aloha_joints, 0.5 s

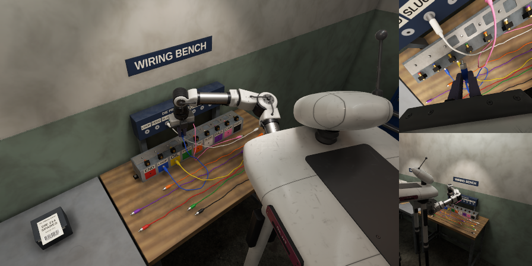R joints 15 110 -83 94 -76 94 76, 687 292 1091, 12 0 -99, 8 -100 1, 13. Torso joints 656. Base. Camera -212 439 1872, 73 -19 -65, -26 -97 -1
[0.270, 1.927, -1.442, 1.649, -1.326, 1.645, 1.330, 0.12, 0.656, 0.000, 0.000, 0.000]

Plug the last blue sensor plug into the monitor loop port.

[-0.054, 1.882, -1.519, 1.354, -1.388, 1.620, 1.049, 0.00, 0.656, 0.000, 0.000, 0.000]
